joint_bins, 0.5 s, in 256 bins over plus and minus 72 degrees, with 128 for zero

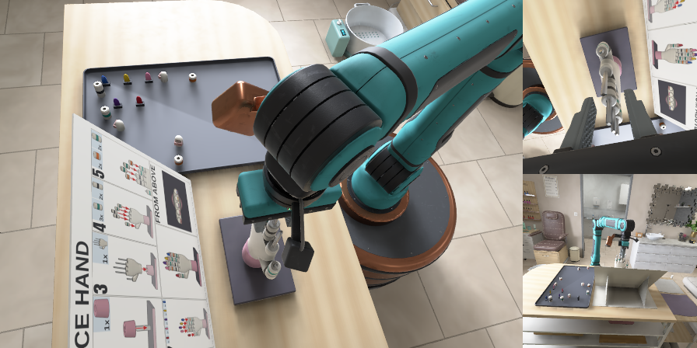R joints -23 0 86 0 94 115, 604 235 233, 0 0 -100, 100 -3 0, 35. Camera 723 382 692, -23 -42 -88, -96 26 12

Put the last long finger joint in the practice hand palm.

142 127 121 128 136 114 81
